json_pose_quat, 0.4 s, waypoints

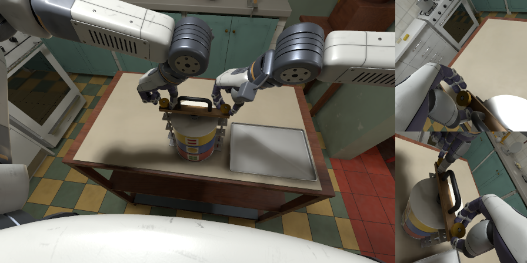R 450 -28 246, 0 0 -100, 62 79 0, 23, tips 14 26 124, 23 64 125, 6 64 126, -10 43 57, -22 41 52. L 450 148 244, -1 0 -100, -36 -93 0, 36, tips 15 -21 124, 24 -72 125, 6 -72 125, -10 -40 66, -21 -39 60. Base. Head 7 56. Camera 120 9 602, 56 7 -83, 13 -99 0
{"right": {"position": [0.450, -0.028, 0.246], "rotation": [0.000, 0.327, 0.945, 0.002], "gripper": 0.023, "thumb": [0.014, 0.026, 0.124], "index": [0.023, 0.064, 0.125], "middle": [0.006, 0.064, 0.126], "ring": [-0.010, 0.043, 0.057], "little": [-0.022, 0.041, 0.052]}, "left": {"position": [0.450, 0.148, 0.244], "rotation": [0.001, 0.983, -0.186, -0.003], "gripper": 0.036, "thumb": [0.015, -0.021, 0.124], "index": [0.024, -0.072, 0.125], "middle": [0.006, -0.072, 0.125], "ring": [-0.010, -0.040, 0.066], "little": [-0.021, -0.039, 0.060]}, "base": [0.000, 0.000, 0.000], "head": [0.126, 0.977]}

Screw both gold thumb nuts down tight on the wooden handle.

{"right": {"position": [0.450, -0.028, 0.245], "gripper": 0.008, "thumb": [0.015, 0.035, 0.122], "index": [0.023, 0.059, 0.124], "middle": [0.006, 0.061, 0.125], "ring": [-0.010, 0.043, 0.056], "little": [-0.022, 0.042, 0.051]}, "left": {"gripper": 0.022, "thumb": [0.015, -0.028, 0.124], "index": [0.024, -0.065, 0.125], "middle": [0.006, -0.063, 0.125], "ring": [-0.010, -0.041, 0.066]}, "head": [0.129, 0.976]}
